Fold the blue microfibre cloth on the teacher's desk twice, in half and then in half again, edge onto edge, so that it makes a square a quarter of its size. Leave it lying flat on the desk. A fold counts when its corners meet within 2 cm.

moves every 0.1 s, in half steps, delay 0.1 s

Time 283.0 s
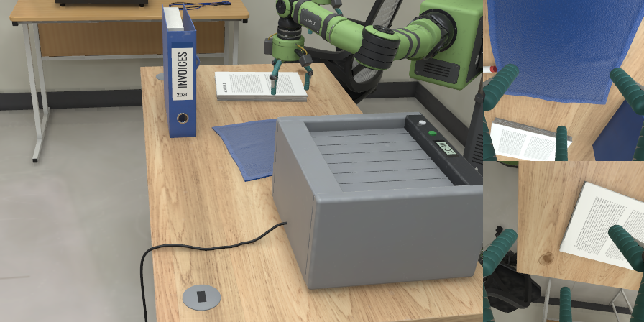C528 R567651756500600500442500419102e630591786 L534662655500600500442500419102e581614604

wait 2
L500506502
L503512506502502498500
L504522513504506497500e494518501
L508532521506508497500e492526501
L509542529508512497500e489534504
L512548536507514495500e485536507
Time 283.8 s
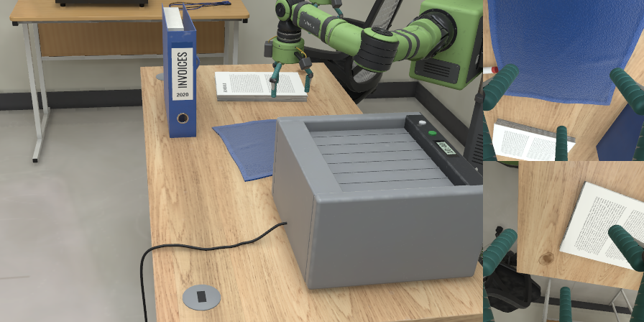C528 R567651756500600500442500419102e630591786 L535665657501600502440502420102e580616604

L517554548507518495500e480540512
L521556559509522494500
L524558569509526494500
Re500500500 L528558576510530496500e468542528
L531556582508532497500e461536533
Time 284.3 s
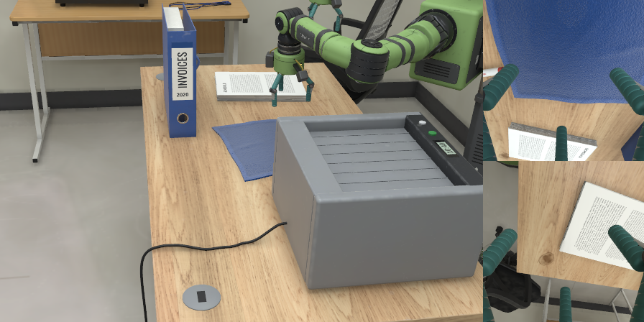C528 R567651756500600500442500419102e630591786 L538675667505600507430509429102e576624607

L534552587506536499500e458526540
L537548593504540501500e454520549
L538542589502542502500e456512548
L539534581501542504500e458506550
L537528573501542506500e460498552
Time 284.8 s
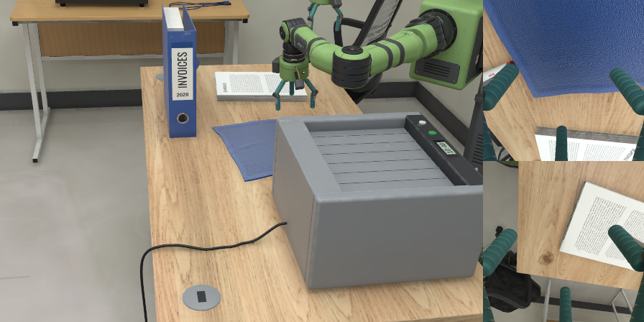C528 R567651756500600500442500419102e630591786 L545686684509599509415512449102e568630615

L535524563497540509500e464494549
L532520553497538509500e468486546
L526516544495534509500e469478546
L522514535495530509500e475480543
L516510524494526509500e478476536
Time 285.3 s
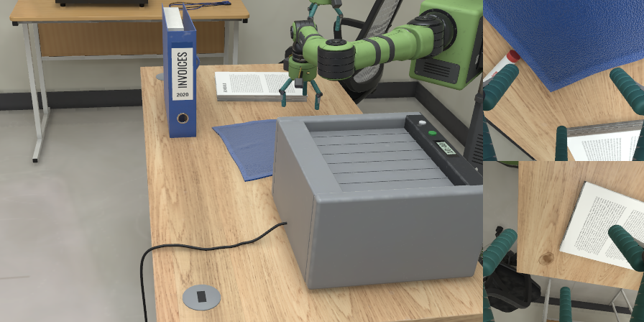C528 R567651756500600500442500419102e630591786 L551691696506600505404507472102e561629625

L513508516493522507500e483482529
Re500500500 L508506511495518507500e488480522
L505504507497512505500e493486516
L503502504498508502500
hold
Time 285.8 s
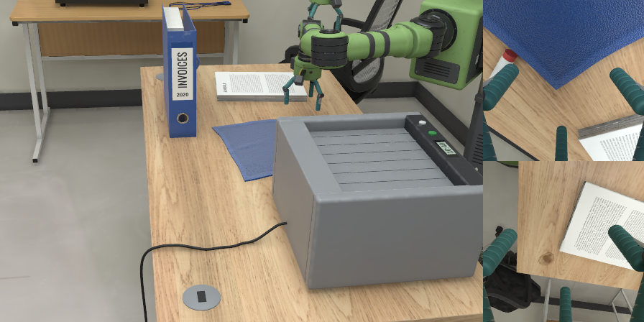C528 R567651756500600500442500419102e630591786 L554693700501600501401501488102e558625631

hold
hold
L506516501500502500460
L512534500500504500460
L516550499500504500460
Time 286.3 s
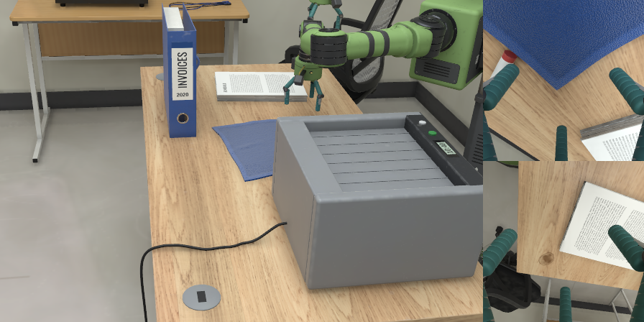C528 R567651756500600500442500419102e630591786 L555694701500600500400500491096e557625632

L512552500500504500460
L509546503500502500472
L507540507
L508534513
L509528517
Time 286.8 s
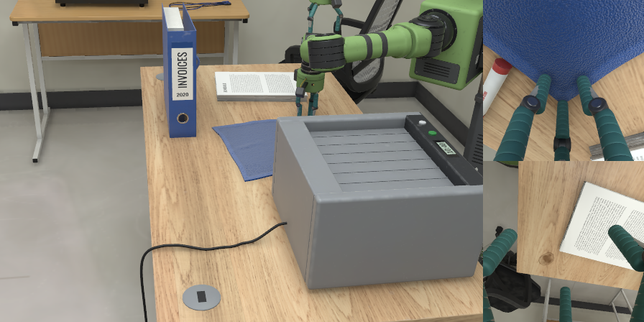C528 R567651756500600500442500419102e630591786 L557702701500600500400500493035e557628633

L508524513
hold
hold
hold
hold
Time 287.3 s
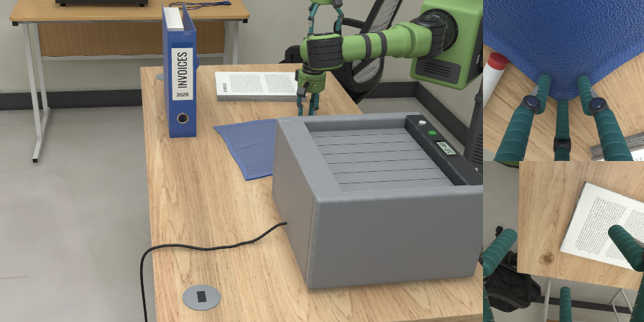C528 R567651755500600500442500419102e630591786 L558703703499600499400499493035e556629636

L502512500
L502504498502500498490
L499502494502500498490
L497502492502500498490
L496504489502500500490
L496504489502500500490
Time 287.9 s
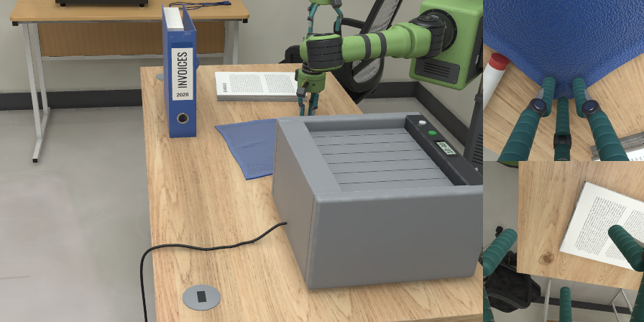C528 R567651756500600500442500419102e630591786 L558703703500600500400500493024e556629635

L496504490500500500492
L497502494500500500493
hold
L500502498
hold
hold
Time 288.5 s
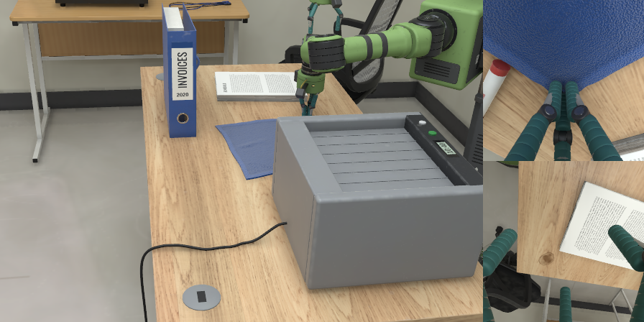C528 R567651756500600500442500419102e630591786 L557703701500600500400500494007e557629633

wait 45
L500500498
L500490498
L498478498
L493458497
L487444496500496500500e503476491
Re500500500 L468434491500478500500e506470487
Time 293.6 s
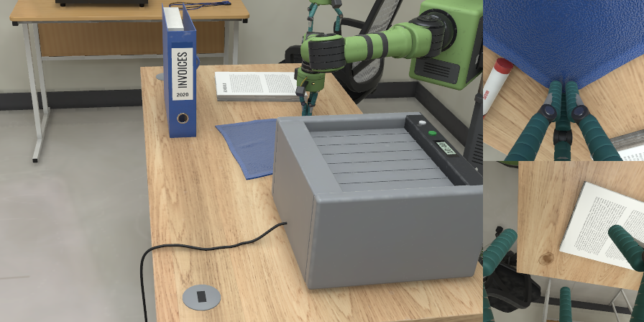C528 R567651756500600500442500419102e630591786 L557701701500600500400500493006e557628633

L447430487500456498500
L426428485500436498500
L416428482500426498500
L413436481500420500500
L413444481500416500500
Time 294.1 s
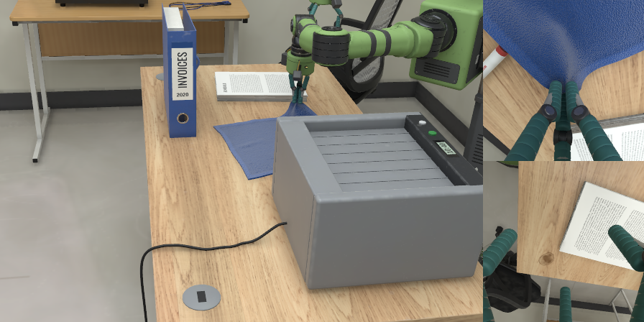C528 R567651756500600500442500419102e630591786 L546687699500600500406500465006e558623630

L416456482498414500500
L416464484500414500500
L418474484498412500500
L418484482500412500500e491488520
L417496480500412502500
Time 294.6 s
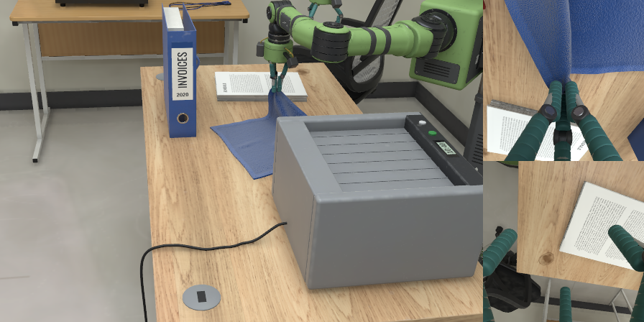C528 R567651756500600500442500419102e630591786 L529678695501600500442501418006e558621631

L419510478500412502500
L419522476498412502500
L421534475498414500500
L423544475500420500500
L431550478500430502500
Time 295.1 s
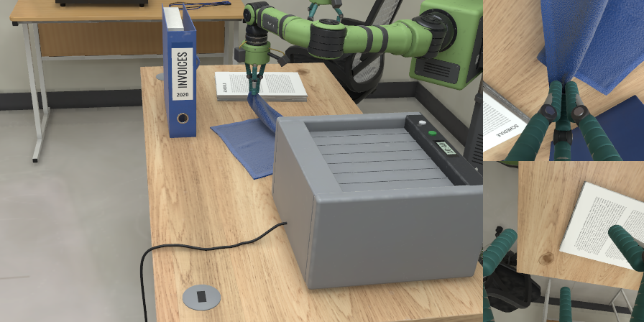C528 R567651756500600500442500419102e630591786 L513679691501600500500500400006e556620636

L452538482500452502500
hold
hold
hold
hold
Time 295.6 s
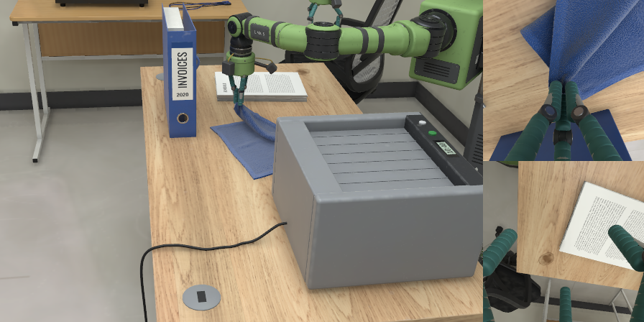C528 R567651756500600500442500419102e630591786 L503686687500600500532500405006e554623639

hold
L482518501
L466534502500498500500
L455550500
L455556498
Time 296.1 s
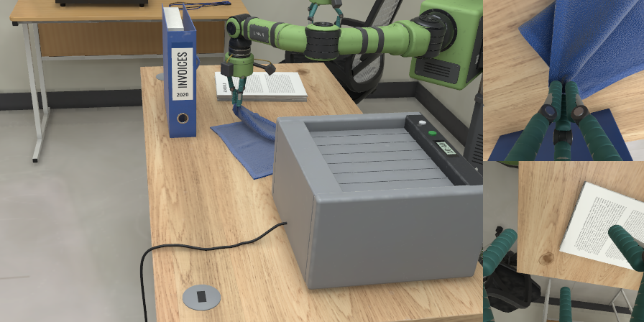C528 R567651756500600500442500419102e630591786 L502688687500600500532500405006e554624641

L462556494
L472552493
L483536495
L491518497500500502524
L496496499e496492503
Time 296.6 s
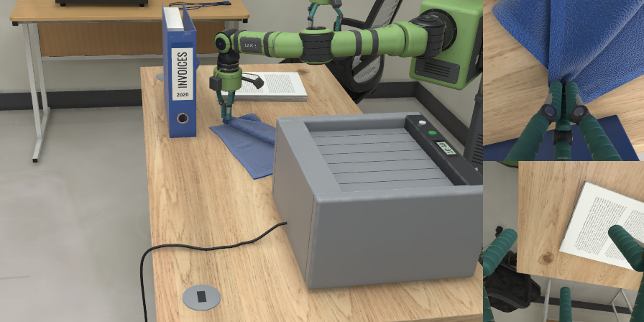C528 R567651756500600500442500419102e630591786 L495698687500600500533500405006e552629649

L500480500500500500532
L500458500
L506442497500500500495
L530432489500502500497
L563432477500506500500
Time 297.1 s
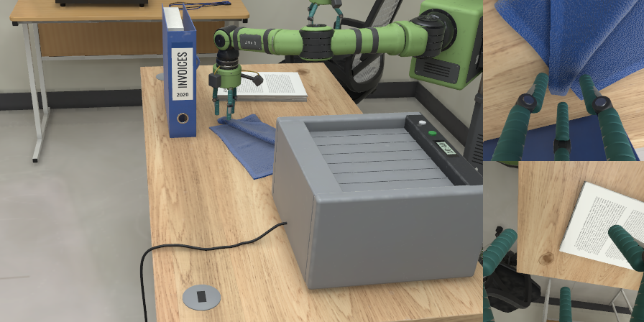C528 R567651756500600500442500419102e630591786 L494694687500600500533500406038e552627648

L597442465500514500500
L622456454500524500497
L639472447500536500500
L650486443500546498500
L654496442500548498500
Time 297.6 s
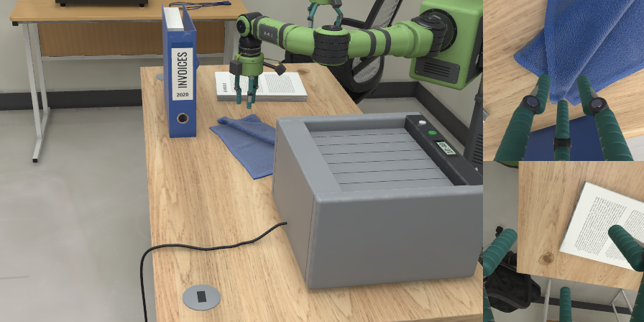C528 R567651756500600500442500419102e630591786 L512683680499600500522500402035e559623628

L656504442500546498500
L653518445500536498500
L649532447500526498500
L635544450e588520432
Re502502502 L618546457e579520443
